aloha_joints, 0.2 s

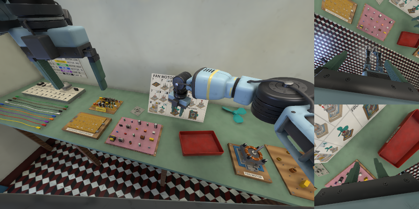R joints 110 14 -108 65 -79 77 -92, 582 -100 155, -1 -1 -100, -63 -78 1, 42. L joints 130 44 -74 108 118 -115 72, 377 213 463, 0 0 -100, 0 -100 0, 110. Torso joints 479. Base. Head 2 42. Camera 145 4 608, 74 2 -67, 3 -100 0
[2.265, 0.775, -1.283, 1.878, 2.065, -1.999, 1.260, 1.00, 1.921, 0.244, -1.889, 1.128, -1.378, 1.336, -1.614, 0.38, 0.479, 0.000, 0.000, 0.000, 0.034, 0.734]

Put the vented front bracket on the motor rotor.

[2.266, 0.772, -1.284, 1.877, 2.066, -1.999, 1.261, 1.00, 1.920, 0.247, -1.889, 1.130, -1.378, 1.335, -1.614, 0.38, 0.479, 0.000, 0.013, 0.007, 0.034, 0.734]
